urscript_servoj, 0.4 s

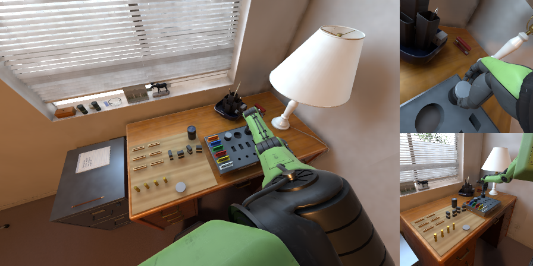R joints 28 37 41 -54 60, 500 -612 100, 0 -1 -100, 29 -96 1, 43, tips 15 17 124, 24 75 126, 6 75 125, -10 43 56. Torso joints 824. Base. Head -28 52. Camera 116 -36 812, 54 -29 -79, -47 -88 0
servoj([0.4866, 0.6453, 0.7213, -0.9408, 1.0397])
rq_move(141)
set_thumb([0.015, 0.017, 0.124])
set_index([0.024, 0.075, 0.126])
set_middle([0.006, 0.075, 0.125])
set_ring([-0.010, 0.043, 0.056])
set_torso([0.824])
set_base([0.000, 0.000, 0.0000])
set_head([-0.4878, 0.9067])

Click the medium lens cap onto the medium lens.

servoj([0.5109, 0.6358, 0.6444, -0.8664, 1.0099])
rq_move(180)
set_thumb([0.016, 0.035, 0.121])
set_index([0.023, 0.065, 0.124])
set_middle([0.006, 0.065, 0.123])
set_base([0.000, 0.000, -0.0002])
set_head([-0.4854, 0.9068])
